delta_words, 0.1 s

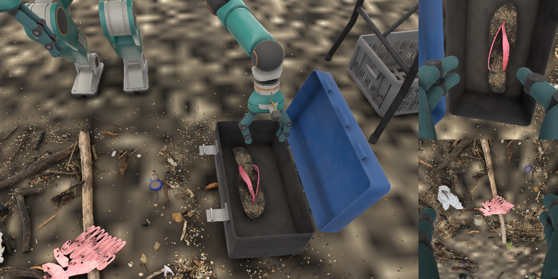R -391 402 602, 0 100 0, 100 0 9, 126, tips 0 -75 146, 12 74 147, -12 74 147. L 150 687 619, 7 98 -17, -99 4 -14, 72, tips 0 45 146, 12 -44 146, -12 -44 147. Camera 908, 0 75 66, 100 0 0

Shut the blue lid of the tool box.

R right 0 L right 29 up 44 near 1 tipaway 3 cw 1 tipright 2 close 3t500499500i500503500m500503500
